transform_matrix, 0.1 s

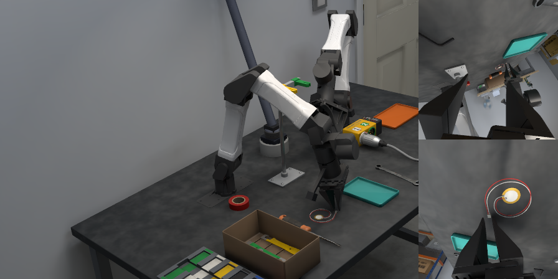R 411 -193 20, 11 24 -96, -92 -35 -19, 15. L 224 35 108, 36 -66 -66, 87 -1 49, 75. Camera 1436 -1501 1056, -69 58 -43, 68 73 -11
right matrix: 0.385 -0.917 0.106 0.411 -0.904 -0.352 0.241 -0.193 -0.184 -0.189 -0.965 0.020; gripper: 0.015
left matrix: 0.331 0.872 0.361 0.224 0.755 -0.015 -0.656 0.035 -0.567 0.489 -0.663 0.108; gripper: 0.075

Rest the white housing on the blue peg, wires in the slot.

right matrix: 0.384 -0.917 0.106 0.411 -0.905 -0.351 0.241 -0.193 -0.184 -0.188 -0.965 0.016
